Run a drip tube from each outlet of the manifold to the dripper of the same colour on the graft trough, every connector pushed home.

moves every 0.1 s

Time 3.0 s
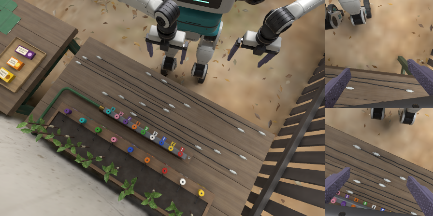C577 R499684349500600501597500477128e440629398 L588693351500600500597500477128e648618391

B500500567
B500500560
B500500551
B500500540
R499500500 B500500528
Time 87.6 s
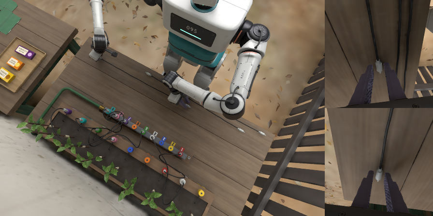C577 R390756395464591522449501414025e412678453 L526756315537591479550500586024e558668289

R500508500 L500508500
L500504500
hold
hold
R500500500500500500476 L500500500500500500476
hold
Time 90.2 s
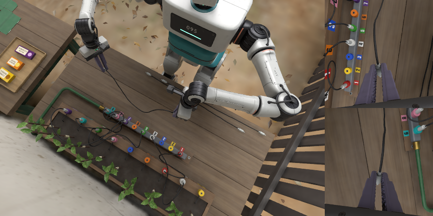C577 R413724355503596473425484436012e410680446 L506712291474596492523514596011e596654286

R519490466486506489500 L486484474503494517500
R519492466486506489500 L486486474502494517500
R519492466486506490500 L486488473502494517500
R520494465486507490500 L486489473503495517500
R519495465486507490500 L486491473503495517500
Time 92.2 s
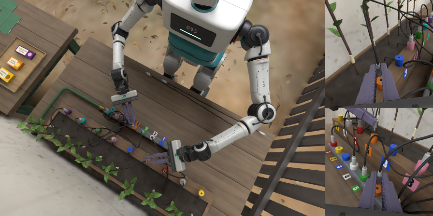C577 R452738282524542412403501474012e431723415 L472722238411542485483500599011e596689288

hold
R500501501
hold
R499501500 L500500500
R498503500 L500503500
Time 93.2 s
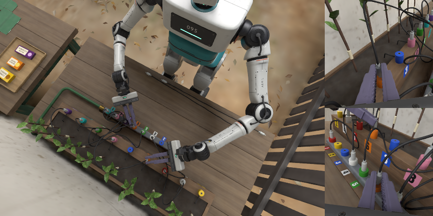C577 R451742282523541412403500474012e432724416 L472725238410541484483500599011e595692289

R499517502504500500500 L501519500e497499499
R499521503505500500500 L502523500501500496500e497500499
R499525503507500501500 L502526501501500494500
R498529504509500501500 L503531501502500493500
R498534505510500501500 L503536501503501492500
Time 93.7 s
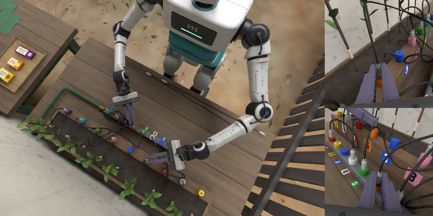C577 R451744282523541412403500475012e432724415 L472726238410540483482501598011e595692289

R498538505511501502500 L504540501504500491500
R499536506511506501500 L504540500504494490500
R499533506510511500500 L503537500503489491500e502475492
R499524505507509500500 L503525501503492494500
R499514503505504500500 L502515500503497496500
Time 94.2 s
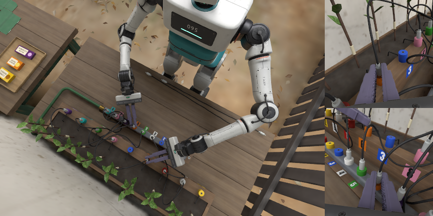C577 R451744282513541410401500486012e438729416 L472728238413541474472501596011e596685287

R499505502503501500500 L501506500502500498500
R500498501501500500500 L500499500501500499500
R500497501 L499497500501500500500
R500496501
L500497500500500500500
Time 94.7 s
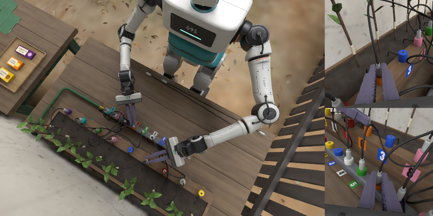C577 R451745282512542410401500486012e439730416 L472728238413542474471500596011e597684287

R500496501499500500500
hold
hold
R500496501499500500510 L500497500500500501510
R500496501499500500509 L500497500500500501509
hold
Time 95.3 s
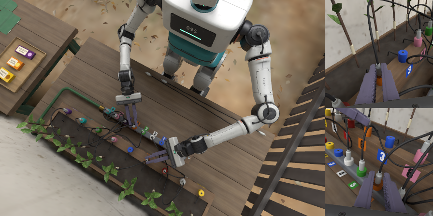C577 R451744282512541410401500486022e439730416 L472727238413542474472500596013e597684287

hold
L501503501500500499500
hold
R499500502 L502501502
R499494514 L515496506
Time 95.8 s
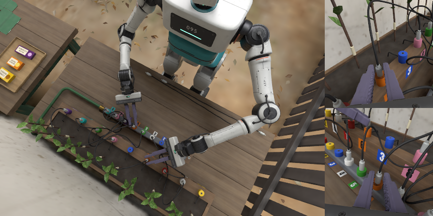C577 R451743283512541410401500486021e439730417 L472726239413541474472500596020e597683287

R499488526 L530491509
R501485534501500501500 L542490513
R503485535503499501504 L547492516500501498504
R505487534506497504500 L549495516499504492500
R506490532510495507500 L547497516498506487500
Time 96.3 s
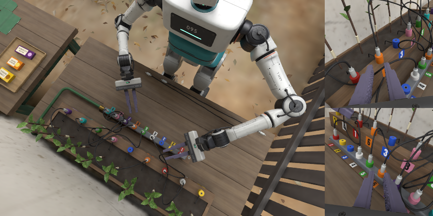C577 R453736301513548413401496484021e434726430 L496722245416548476474504597024e619677292

R506493527513493508500 L542499515498507485500
R506495523515493508500 L538502514498508483500
R506497522515493509500 L536503512498508482500
R506497522515493509500 L536503512498508482500
R506497522515493509500 L537503512498508482500
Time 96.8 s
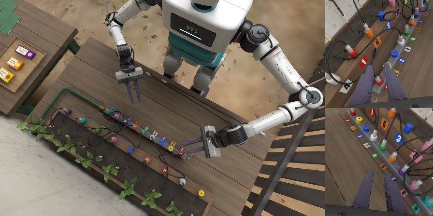C577 R456733314513571431406487469025e424717426 L517723252431571483490514599024e630670297

R506498522515493509500 L536504511498507483500
R506499522515493509500 L536504511498507483500
R506500522515493509500 L536504512498507483500
R506500522515493509500 L535504512498508483500
R506500522515493509500 L536505511498507482500
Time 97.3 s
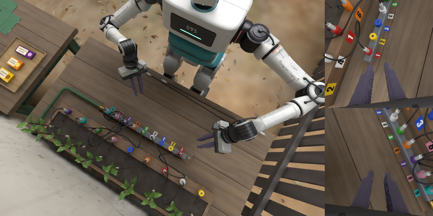C577 R459732326507589454414482453025e419710414 L537725258455588487509519598024e634667301

R506501521515493509500e495484472 L536506511498507482500e503492502
R506502521515493509500e494479473 L536506511498507483500
R506502522515493509500e495479474 L535506512498507483500
R506502522515493509500e497480474 L535507512498507483500
R506503521515494509500e499481474 L535507512498507483500
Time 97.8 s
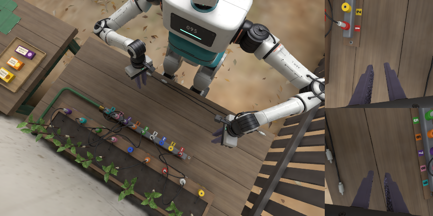C577 R462733338495598481424483437025e417700399 L557728265483598487527517595024e637664303

R506503521515494509500e502482474 L536507511498507482500
R506504522515493509500e500476476 L536508511498507482500
R506505522514493509500e501472476 L535509511498507483500
R506505521514493509500e502471476 L535510511498507483500
R506506521515493508500e506473475 L535511511498507483500
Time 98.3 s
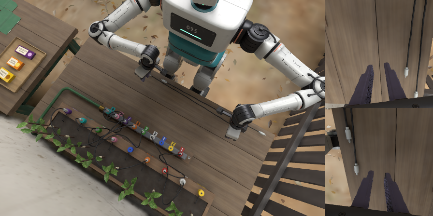C577 R466735349480598503434489425025e418687386 L574732270510598483543511590024e639664304

R506508522515494508500e510478475 L535512512498507483500
R506510523514494508500e513483476 L537514512498507483500
R506515525512495507500e511487481 L540519513498506486500
R507520525509496505500e510490485 L541525514499504490500
R506526520e506490491 L533530511500502495500
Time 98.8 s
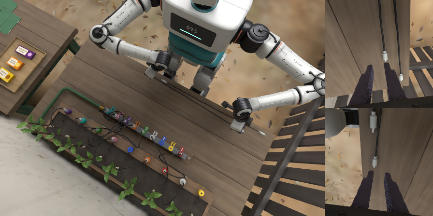C577 R469744363464590524444499417025e423678374 L597743277534591477555501584024e644667310

R504527514501499500500e503492495 L522530507500500498500
R502518507e501496498 L510519503
L502506501500500500500
hold
hold
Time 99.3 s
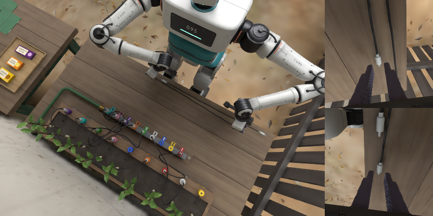C577 R470750365465590524444500417025e424675373 L601750279535591477555500584024e647668313

R499508500e501498499 L500508500
R499515500e502496497 L500515500
R499517500e502498497 L500518500
R500516499 L500516500
R500512500 L500512500
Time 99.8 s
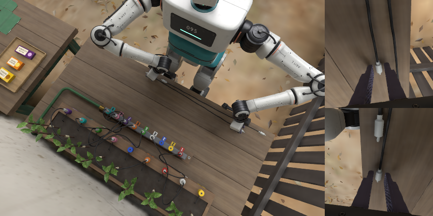C577 R470757365465590524444500417025e425675371 L601757279535591477555500584024e645669311

R500508500 L500508500
R500504500
L500501500
hold
R500500500501500500476 L500500500500500500476
hold
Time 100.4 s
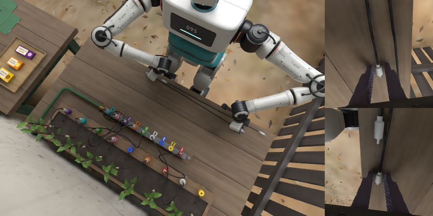C577 R470759365465591524444500417025e425677371 L601759279535591477555500584024e645669311

hold
hold
hold
hold
R502495499 L499495500
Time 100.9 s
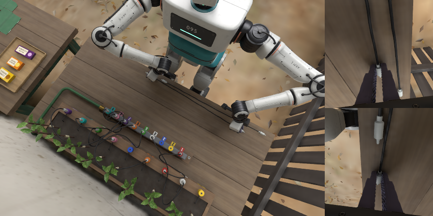C577 R470759365465590524444500417012e425677371 L601759279535591477555500584011e645669311

R504487496 L496487501
R506478491498500499500e502482495 L492476500500499502500
R509470486496501497500e501468495 L488465496500498504500
R510467481494502494500e497469500 L485459492501496508500
R510469477491503492500e491477510 L485460489501494512500e503494504
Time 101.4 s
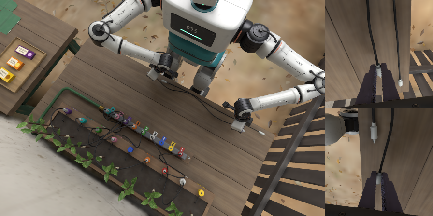C577 R473746359469593520443498418012e425666370 L596744277529593478552503585011e647667313

R509473475489504490500 L485464486501492515500
R509477475488505489500 L485468484501492517500
R508479474488505489500 L485470482501492517500
R507481474488504489500 L485472481501492517500
R507482472487504490500 L485473480501492517500
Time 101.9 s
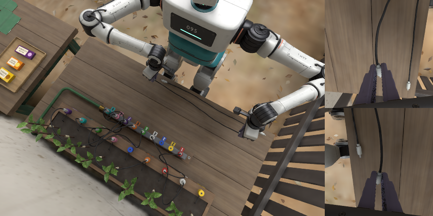C577 R478734345489599500435493424012e418660379 L588727268503599483536515592011e650665317

R508483471487505490500e490506514 L485474479501492517500
R509485470488505489500e491508513 L484476477501492516500
R508487468488504489500 L483478476501492516500
R508487467487504489500 L483480475501492517500
R508487466487505490500 L483480474500492517500
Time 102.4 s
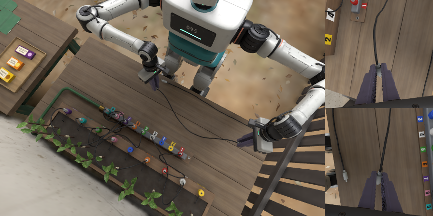C577 R482726330506598479428490431012e414663385 L580715257478596485518520596011e650664317

R509490466487505490500 L482483474500492516500
R509492465487504489500 L482485473501492516500
R508492465487504489500 L482487473501492517500
R508493465487504489500 L482489473501492517500
R509495464487504489500 L482492473500491517500
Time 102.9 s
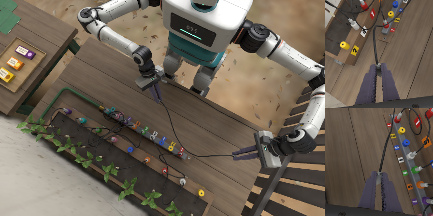C577 R486721311521587456420489440012e413669388 L570706243451585481497520598011e647664313

R509496464487505489500 L482493472500491517500
R509496464488505489500 L482495472501492517500
R509498464487504489500 L481496473501492517500
R510500464487504489500e505520497 L481498473501492517500
R510500465487505489500 L481499473501492516500
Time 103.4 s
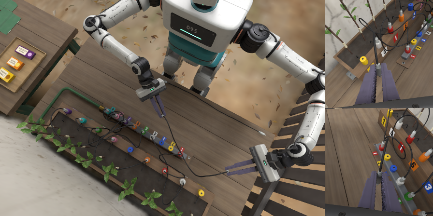C577 R491719289534567433413494450012e415679387 L558703226429565473474512596011e644665310

R509502463487505490500 L481502472500492516500
R510504461487504490500 L480504470500491517500e490505489
R511508458489504490500 L479508468501492515500e483506484
R512514455491503492500 L476513466501494511500e475508478
R512522456494502496500 L474522468500496507500e469514475
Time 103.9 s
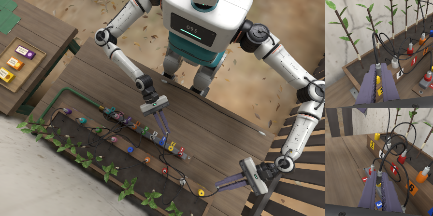C577 R497723267538545419410500457012e424694380 L547707210418544464460500592011e635668301

R512530461 L475530473
R511534470 L479533481
R508532480500501500500 L483530489
R505523489 L489521495
L496510498
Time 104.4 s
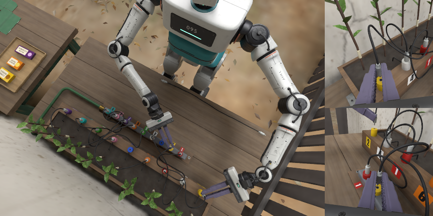C577 R501739253538542418409500459012e437702372 L536722200418542462458500591011e622677293

hold
hold
hold
R499503500498500499500 L500503501
R498507500496500498500 L500506501500500501500
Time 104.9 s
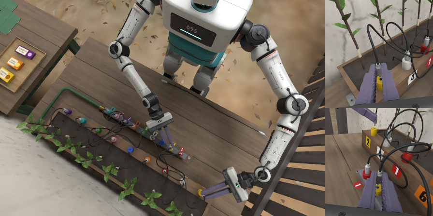C577 R502739253538541417409500459012e437703372 L536723200418542462458500591011e621677293

R497510500 L500509501
R498511500 L500510500500500500500
R499511501501500501500 L500511500500500499500
R498515501 L501514501501500498500
R497520501504500502500 L501518501502501497500
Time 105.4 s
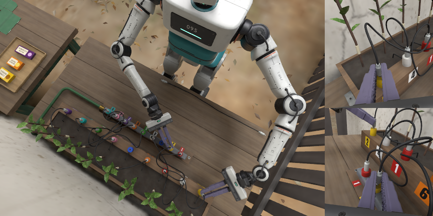C577 R501742253538537416409500459012e438707374 L536726200417541461458500591011e620680293

R496525501506500502500e499494495 L502521501502501496500
R494525502507501503500e498492495 L502525501502500495500
R492530503508501503500e499495497 L503529501503500494500
R491534503509501504500e500496497 L503531501504501494500
R491538504510503505500e502500497 L504534501504500493500
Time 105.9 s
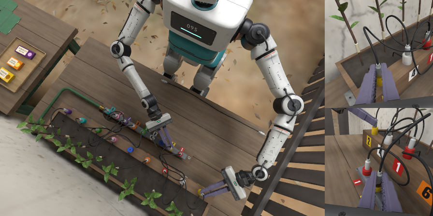C577 R501743253540537416410500457012e438705372 L536728200417541461458501591011e619681293

R492539504510508505500e510518505 L504535501504494492500
R492536504510513503500e517531512 L504533501504489493500
R493524503507511502500e514523510 L503524501504492495500
R496513502504506501500 L502514501503497497500
R498505501502503501500 L501505501502500499500
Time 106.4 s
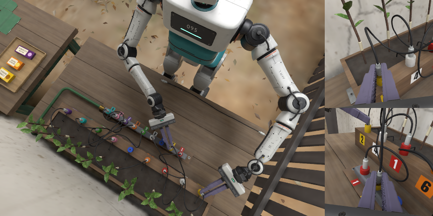C577 R501744253530538412405500468012e444715376 L536728200422541452448501585011e624679295

R499498500501502500500 L500498501501500500500
R499496500 L499497501
R499496500500500500500
hold
hold
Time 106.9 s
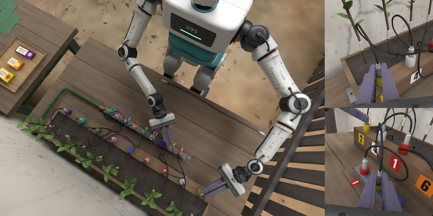C577 R501745253528539412405501470012e444715377 L536728200423541452447500585011e625678295

R500496500499500500510 L500497501500500500510
R500496500499500500509 L500497501500500501509
hold
hold
L501501501
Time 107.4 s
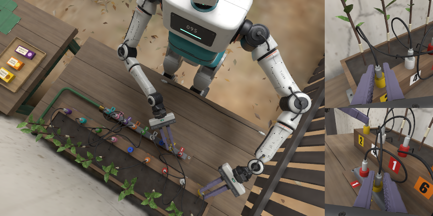C577 R501743253528538412405501470021e444715377 L536726201422541452447500585020e625678295

hold
R499500503 L503501502
R496494515 L513496509
R493489529500500501500 L526490518500501499500
R492485539501499502500 L536489526500502497500
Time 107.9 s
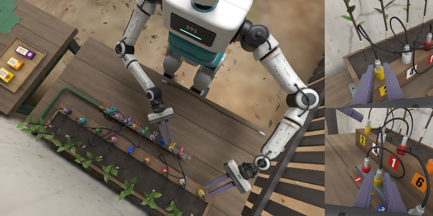C577 R499740261528539412405500470021e440716382 L544724206423542452448501585020e631676299

R493484544504498503504 L540491530500503495504
R495487541508497506500 L537495529500505491500
R497491536511495509500 L533498527501508486500
R498495532513494510500 L529500524501509484500
R498496529514494510500 L527502522501509483500
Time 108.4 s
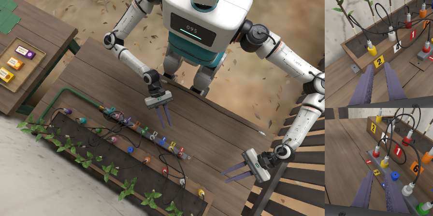C577 R497734281528557422408493462025e427708388 L563722220429558461459511591024e645668311

R499497528514494511500 L526503520501509483500
R499498527514494511500 L525503519501508483500
R499499527514494511500e494473485 L525503520501508483500
R498499527514494511500 L525503520500509483500
R498499527513494511500 L525503520500509483500
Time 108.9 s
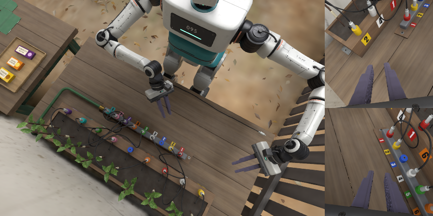C577 R496733296521579442415486449025e423694381 L577723231445579471479521596024e649666316

R499499527513494510500 L525504520501509483500
R499500526514495510500 L524505520501509483500
R498501526514495511500 L524505520501508484500
R498501526513494511500 L525505520501508484500
R499501527513494511500 L525505521501509483500
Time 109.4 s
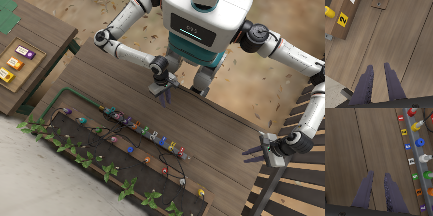C577 R495732311509593465424484437025e426685373 L590726242469593479502523597024e652666319

R499502527514495510500 L524506520500509483500
R498502526514495510500 L524507520500509483500
R498503526513494511500 L524507520501508483500
R499503526513494511500e512484485 L525507520501508483500
R499504526513494511500e512478485 L525508520501508483500
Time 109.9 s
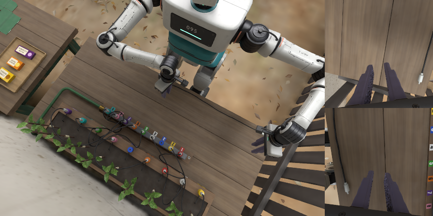C577 R495734325493599490434487426025e432678365 L604729253496598482524518595024e654665323

R498505526513495511500e514476485 L524509520501509483500
R498505526513495510500e516478487 L524510520501509484500e505502507
R498506526513495510500e517481486 L524510520501508484500e504502507
R499507526514494510500e520484486 L524511520500508483500e503501506
R499509526513494510500e521485486 L525513520500508483500e504500507
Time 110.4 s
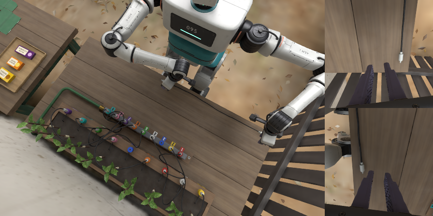C577 R494737338475596510444494418025e441666357 L616734263521596481542509590024e656665327

R498514530511495509500e520486489 L528519523501507485500e506499512
R498520533510496508500e517489491 L530525525501506488500e509499517
R498526527e512501494 L525530521500504493500
R499528518502499501500 L516530513
R500519509 L507520507
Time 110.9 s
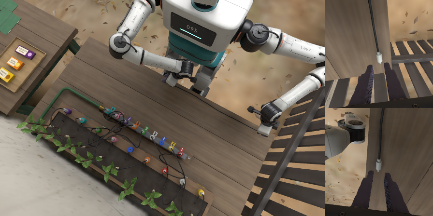C577 R493749353463590522450500414025e448664353 L630749274537591478551500586024e659664334

R501507502 L503507502501500500500
hold
hold
R501508499500496500500 L499508500500499500500
R502515499500493500500 L498517500
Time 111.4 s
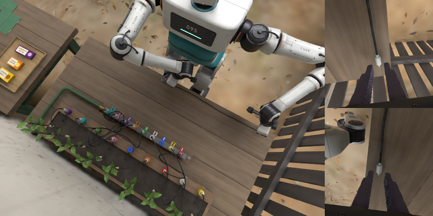C577 R494751353463591521452500413025e449666353 L630751274537591479550500586024e659664334

R502517499500494500500 L499520500
R501516500 L500516500
R501512500 L500512500
R500508500 L499508500
R500504500 L500504500
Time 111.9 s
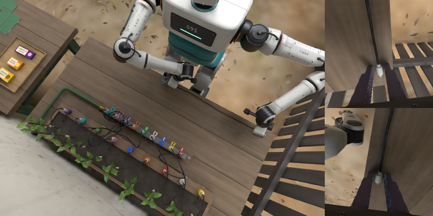C577 R494759353462591519456500410025e451670352 L629759274537591479550500587024e658664330

hold
hold
R500500500500500500476 L500500500499500500476
hold
hold
